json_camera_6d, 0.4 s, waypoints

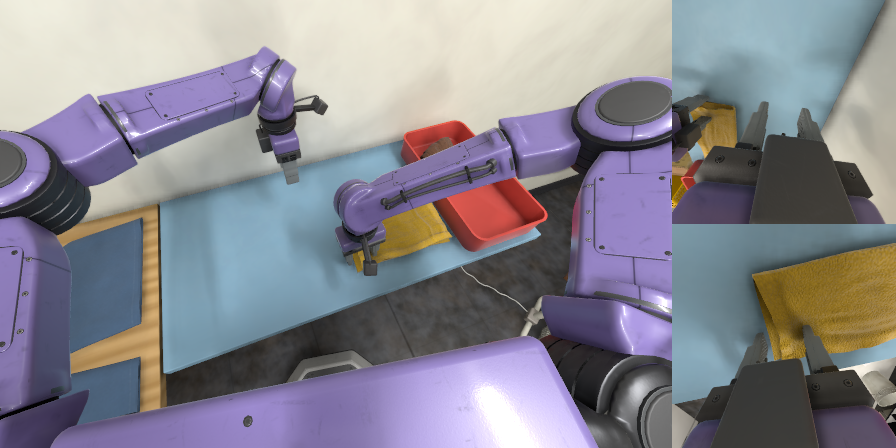R 59 71 645, 9 50 86, 94 -34 10, 52. L -107 -123 616, 0 53 85, -34 -80 50, 44. Base. Head -10 58. Camera 1381, 0 -53 -85
{"right": {"position": [0.059, 0.071, 0.645], "rotation": [-0.338, -0.800, 0.496, 0.937, -0.336, 0.098], "gripper": 0.052}, "left": {"position": [-0.107, -0.123, 0.616], "rotation": [-0.939, 0.293, -0.179, -0.344, -0.797, 0.496], "gripper": 0.044}, "base": [0.000, 0.000, 0.000], "head": [-0.173, 1.014]}

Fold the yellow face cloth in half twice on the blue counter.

{"right": {"position": [0.067, 0.072, 0.650], "rotation": [-0.339, -0.798, 0.498, 0.937, -0.335, 0.100], "gripper": 0.028}, "left": {"position": [-0.107, -0.123, 0.617], "rotation": [-0.939, 0.293, -0.179, -0.344, -0.797, 0.497], "gripper": 0.044}, "base": [0.000, 0.000, -0.001], "head": [-0.173, 1.013]}
